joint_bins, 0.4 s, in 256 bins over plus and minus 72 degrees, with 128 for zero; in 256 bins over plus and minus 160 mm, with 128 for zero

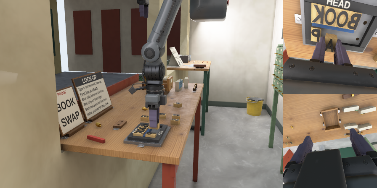R joints -30 139 41 111 -73 38 147, 446 -294 550, 0 0 -100, 0 -100 0, 94. L joints 21 89 -88 101 -24 -11 -85, 164 544 66, 0 0 -100, 0 -100 0, 25. Torso joints 730. Base. Camera -73 1505 395, 28 -94 -21, -96 -29 -1

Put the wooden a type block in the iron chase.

128 128 128 128 128 128 128 255 128 123 128 123 129 128 128 0 128 128 128 128
